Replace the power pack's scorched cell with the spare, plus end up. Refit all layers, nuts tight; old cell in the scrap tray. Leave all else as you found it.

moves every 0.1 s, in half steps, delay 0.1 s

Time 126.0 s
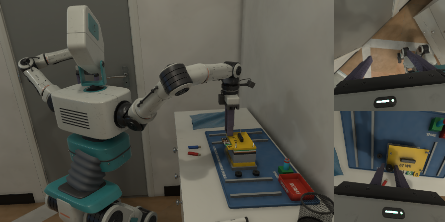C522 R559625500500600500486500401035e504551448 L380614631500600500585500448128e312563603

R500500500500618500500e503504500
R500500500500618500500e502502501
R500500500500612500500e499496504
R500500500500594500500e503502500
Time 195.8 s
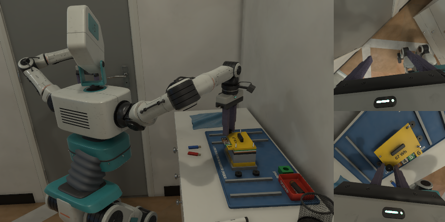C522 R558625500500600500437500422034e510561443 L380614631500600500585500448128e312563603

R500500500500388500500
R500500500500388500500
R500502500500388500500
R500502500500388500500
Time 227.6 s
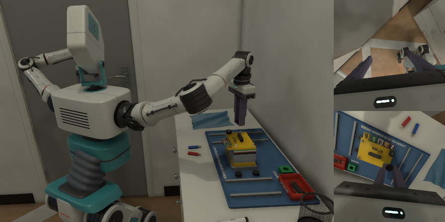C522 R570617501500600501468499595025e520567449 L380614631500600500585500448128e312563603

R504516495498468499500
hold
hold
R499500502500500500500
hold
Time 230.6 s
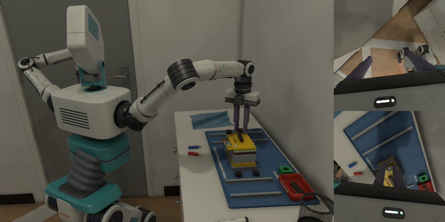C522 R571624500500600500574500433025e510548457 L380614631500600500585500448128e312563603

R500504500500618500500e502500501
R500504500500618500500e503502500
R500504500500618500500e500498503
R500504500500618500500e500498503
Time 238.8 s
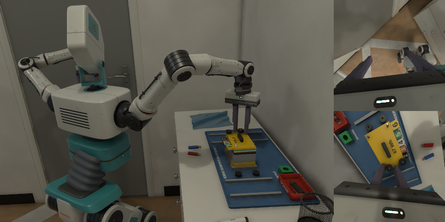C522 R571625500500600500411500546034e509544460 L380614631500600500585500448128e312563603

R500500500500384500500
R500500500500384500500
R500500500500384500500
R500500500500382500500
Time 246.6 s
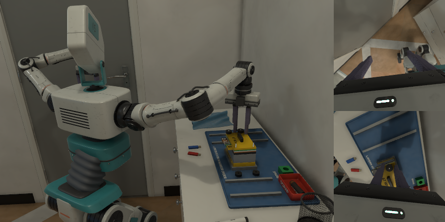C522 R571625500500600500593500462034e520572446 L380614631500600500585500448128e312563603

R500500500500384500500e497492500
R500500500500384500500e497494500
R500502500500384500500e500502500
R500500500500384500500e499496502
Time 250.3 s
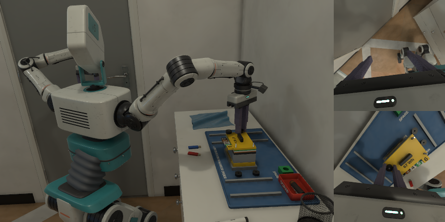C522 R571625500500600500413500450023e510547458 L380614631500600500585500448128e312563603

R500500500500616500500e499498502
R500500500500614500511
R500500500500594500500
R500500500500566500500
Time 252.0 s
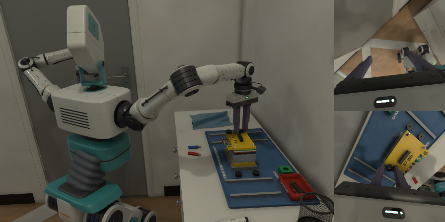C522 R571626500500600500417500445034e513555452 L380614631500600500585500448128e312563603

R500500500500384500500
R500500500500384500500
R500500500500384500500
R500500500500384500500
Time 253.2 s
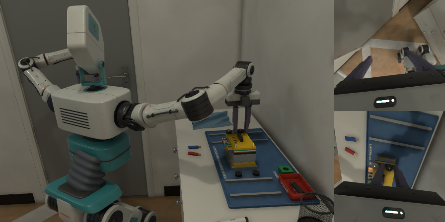C522 R571625500500600500599500514034e521573446 L380615631500600500585500448128e312563603

R498500499500384500500
R500500500500382500500e500498500
R500502500500382500500
R500500500500388500500e500500500
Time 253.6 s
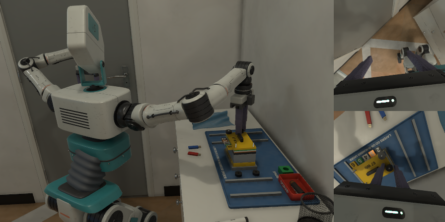C522 R571626500500600500551500586034e520573446 L380614631500600500585500448128e312563603

R499500502500406500500e497492503
R500498500498430499484
R500500500500462500500
R500500500500488500500
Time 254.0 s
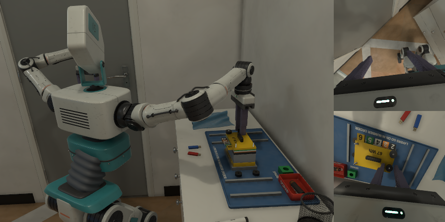C522 R571625500500600500482500598034e520573446 L380615631500600500585500448128e312563603

hold
hold
hold
R500500500500508500493
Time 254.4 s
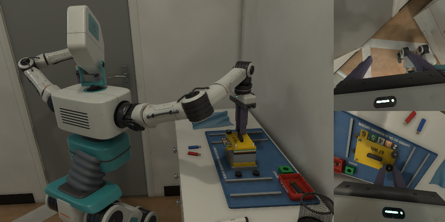C522 R571625500500600500476500597024e520573446 L380614631500600500585500448128e312563603

R500500500500550500504
R500500500500594500500
R500500500500612500500
R500500500500616500500
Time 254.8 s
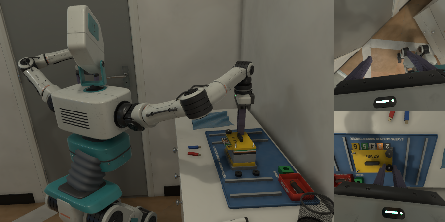C522 R571625500500600500524500597023e520571446 L380614631500600500585500448128e312563603

R500500500500618500500
R500500500500618500500e485462511
R500500500500616500500
R500500500500616500500
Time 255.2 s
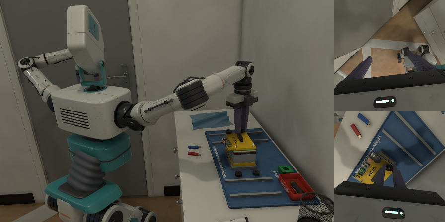C522 R571626500500600500591500541023e517564448 L380614631500600500585500448128e312563603

R500500500500616500500
R500500500500616500500
R500500500500616500500
R500500500500618500500e483456527
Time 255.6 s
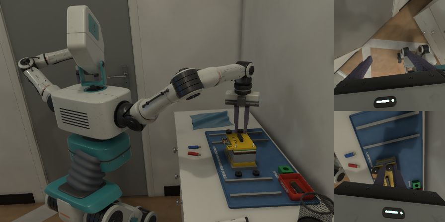C522 R571626500500600500589500455023e514556452 L380614631500600500585500448128e312563603

R500500500500618500500
R500500500500616500500e488470524
R500500500500616500500e493484515
R500500500500616500500e496494507
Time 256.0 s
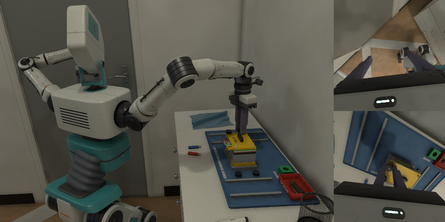C522 R571626500500600500520500402023e510548457 L380615631500600500585500448128e312563603

R500500500500616500500e502500501
R500500500500618500500e503504497
R500500500500618500500e502500501
R500500500500618500500e500498503
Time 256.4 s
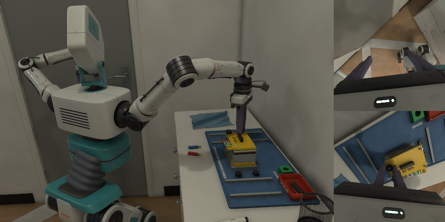C522 R571626500500600500436500423023e510547458 L380614631500600500585500448128e312563603

R500500500500618500500e500498503
R500500500500618500500e502498501
R500500500500618500500e500498503
R500500500500616500500e497490510
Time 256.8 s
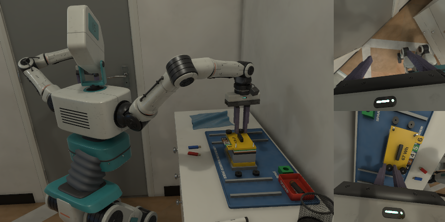C522 R571626500500600500400500501023e510546458 L380614631500600500585500448128e312563603

R500500500500596500500
R500500500500570500500
R500500500500540500500
hold
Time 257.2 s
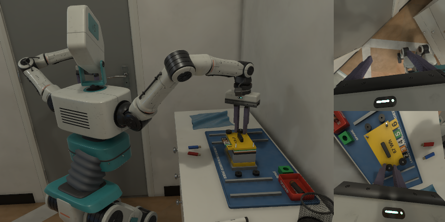C522 R571626500500600500419500559024e508543461 L380614631500600500585500448128e312563603

hold
R498500499500504500510
hold
hold
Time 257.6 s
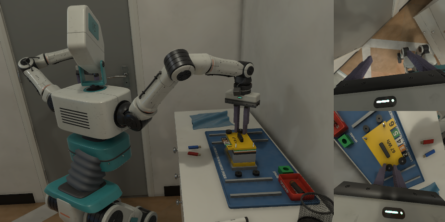C522 R571626500500600500421500562024e508543462 L380614631500600500585500448128e312563603

hold
hold
hold
R502498501500496500500
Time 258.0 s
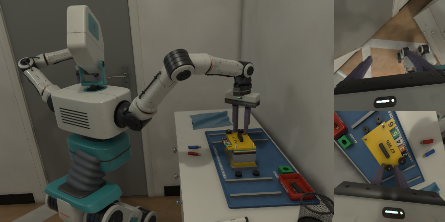C522 R571626500500600500422500562034e508543462 L380614631500600500585500448128e312563603

R502484501500480500500
R500470497500458500500
R500458487502428501500e508530462
R503454474500404500500e512548448
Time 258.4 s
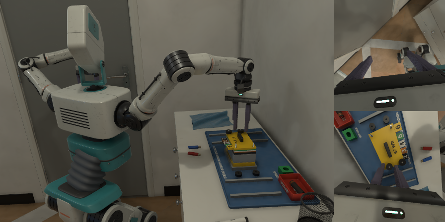C522 R571621499500600500409500542034e508543460 L380614631500600500585500448128e312563603

R507472451500398500500e506550448
R506490433499400502500e496538455
R507498423500396500500e490532458
R506500417498390499500e489536457
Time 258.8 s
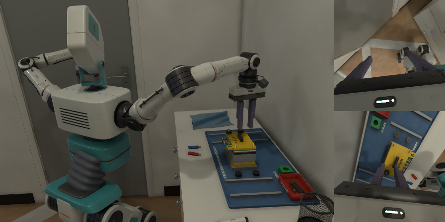C522 R572616487500600500406500466034e509553449 L380614631500600500585500448128e312563603

R509500414498388499500
R507502415497388500500
R508508421497386500500
R507514428500386500500
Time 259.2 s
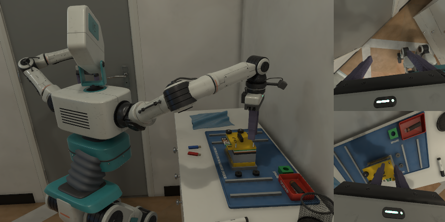C522 R574616469500600500464500407034e507562440 L380614631500600500585500448128e312563603

R506532445500386500500
R504550464498386499500
R502566481498388499500
R501576493498390499500
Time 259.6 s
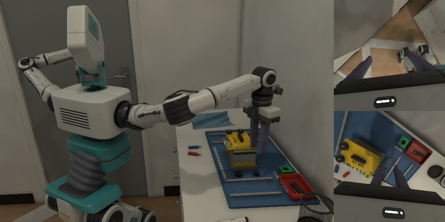C522 R575625458500600501549501413034e506570435 L380614631500600500585500448128e312563603

R500568500498406499500
R499552502500430500500
R500530500500460500500
R500510500500484500500
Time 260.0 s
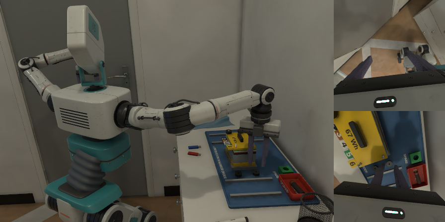C522 R575638458500600500591500458034e505577432 L380614631500600500585500448128e312563603

hold
hold
R500510500
R500522500
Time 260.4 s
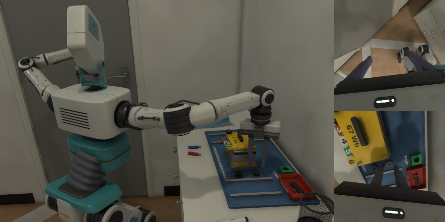C522 R575639458500600500592500462034e505577431 L380614631500600500585500448128e312563603

R499528502e503512497
R499526502500502500500
R500524500500504500500
R500520500500506500500
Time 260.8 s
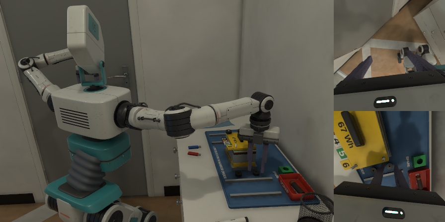C522 R575645458500600500592500461034e505579431 L380614631500600500585500448128e312563603

R500518500500508500500
R502514501500506500484
R500508500500498500500
R500504500500490500500
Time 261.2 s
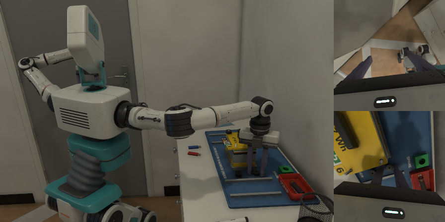C522 R575648458500600500590500457034e505579431 L380614631500600500585500448128e312563603

R501500498500492500500
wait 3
R500500500500500500494
hold
hold
R500488500
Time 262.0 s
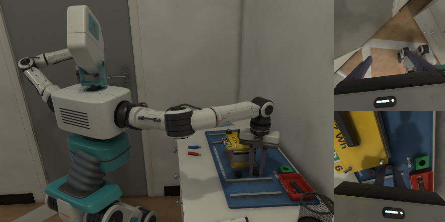C522 R575649458500600500592500461023e505580431 L380614631500600500585500448128e312563603

R500474500500494500500
R500454500500460500500
R500438500500424500500
R500428500500404500500e507504504
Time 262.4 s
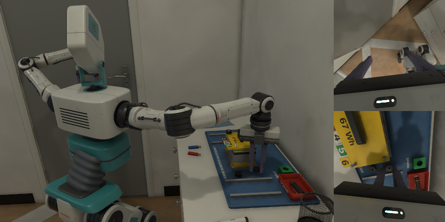C522 R575643458500600500596500474023e505579431 L380614631500600500585500448128e312563603

R498424499500398500500e506488508
R499424502500394500500e502456517
R498426506500394500500e497440523
R500438518500394500500e500444526
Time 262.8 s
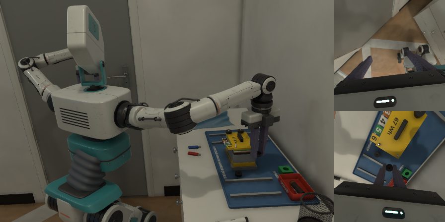C522 R575626458500600500588500548023e506574433 L380614631500600500585500448128e312563603

R502456533500394500500e504456527
R502478548500396500500e511476522
R501496555500400500500e517502511
R501514540500418500500
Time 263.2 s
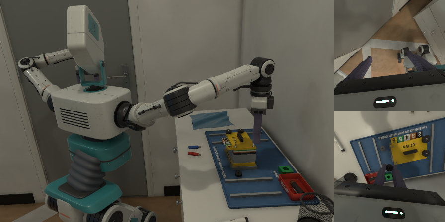C522 R575616465500600500525500597023e507565439 L380615631500600500585500448128e312563603

R500526518500440500500
R501518506503468500500
hold
R500500500500500500500
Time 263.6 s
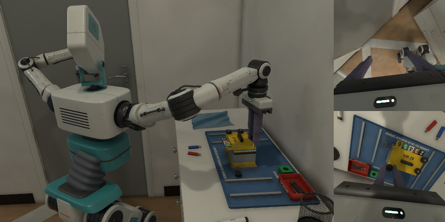C522 R575619470500600500479500598023e509568438 L380614631500600500585500448128e312563603

hold
hold
hold
R500502500500504500500
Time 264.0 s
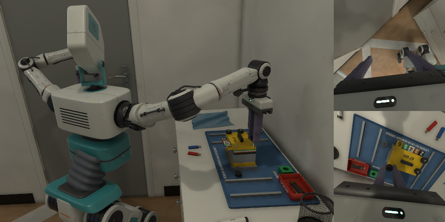C522 R575619470500600500478500598023e509568438 L380614631500600500585500448128e312563603

R500506500500508500500
R500510500
R500512497
R500514497
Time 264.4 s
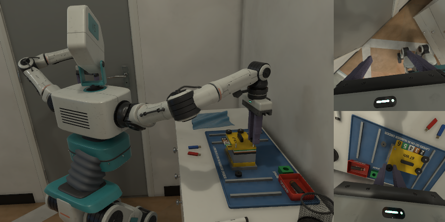C522 R575621470500600500482500598023e509569438 L380614631500600500585500448128e312563603

R500514500
R500514500
R500512500
hold
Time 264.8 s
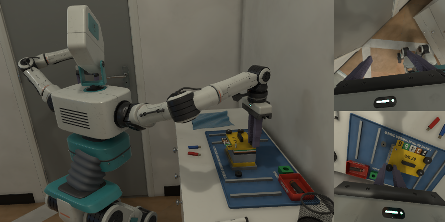C522 R575624470500600500482500598023e509569437 L380614631500600500585500448128e312563603

R500502500
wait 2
R500502500500550500500
R500502500500600500500
R500502500500616500500
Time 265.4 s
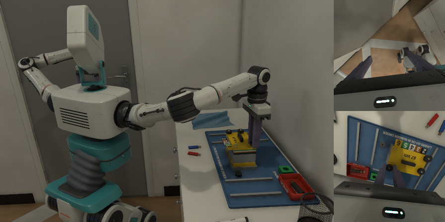C522 R575625470500600500497500600023e509569437 L380614631500600500585500448128e312563603

R500502500500616500500
R500502500500616500500
R500502500500616500500
R500502500500616500500
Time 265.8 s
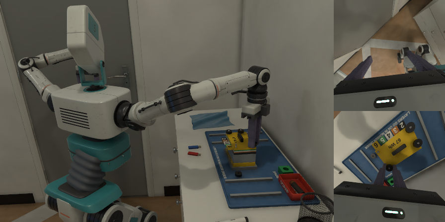C522 R575625470500600500576500565023e507563440 L380614631500600500585500448128e312563603

R500502500500616500500
R500502500500616500500
R500502500500618500500e493462528
R500502500500618500500
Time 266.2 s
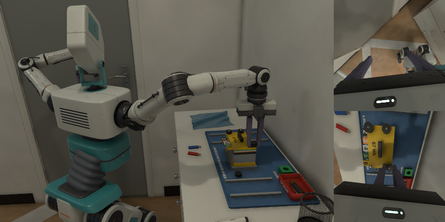C522 R575625470500600500598500481023e505556443 L380614631500600500585500448128e312563603

R500502500500616500500
R500502500500616500500
R500502500500616500500e497476526
R500502500500616500500e500490510
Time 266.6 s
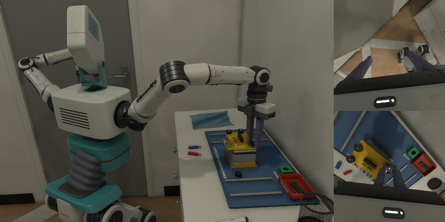C522 R575625470500600500546500411023e503548450 L380614631500600500585500448128e312563603

R500502500500616500500e502498501
R500502500500616500500e502498501
R500502500500616500500e500500500
R500502500500618500500e500502497
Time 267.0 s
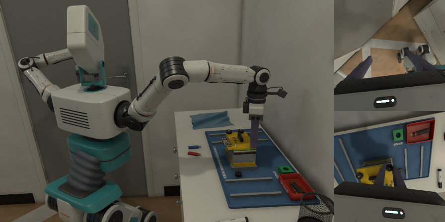C522 R575625470500600500460500409023e503546452 L380614631500600500585500448128e312563603

R500502500500618500500e499500502
R500502500500616500500e497498503
R500502500500616500500e498500499
R500502500500616500500e500502497
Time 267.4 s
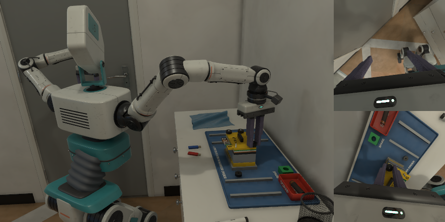C522 R575625470500600500403500475023e503546452 L380615631500600500585500448128e312563603

R500502500500612500511e498494506
R500502500500592500500e497496503
R500502500500568500500
R500502500500536500500
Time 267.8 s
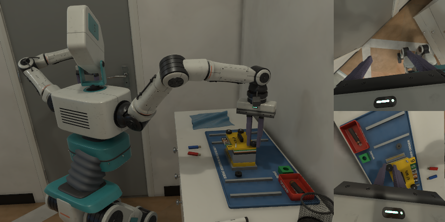C522 R575625470500600500415500553023e503545453 L380614631500600500585500448128e312563603

R500502500500512500500
hold
hold
hold
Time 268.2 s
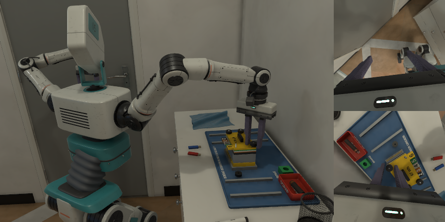C522 R575625470500600500426500567034e503544454 L380614631500600500585500448128e312563603

hold
R500500500500452500500e501518477
R500500500500404500500
R500500500500388500500
R500500500500388500500
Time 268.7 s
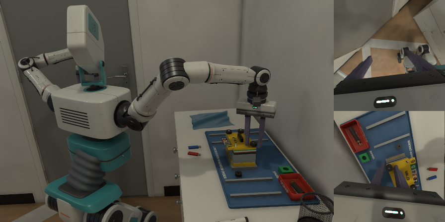C522 R575625470500600500407500536034e504548450 L380614631500600500585500448128e312563603

R500500500500388500500
R502500501500388500500
R500500500500388500500
R500500500500388500500
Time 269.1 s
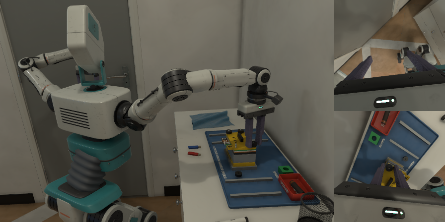C522 R575625470500600500412500452034e505555444 L380614631500600500585500448128e312563603

R500502500500390500500
R500502500500390500500e508536481
R500500500500388500500
R500500500500388500500
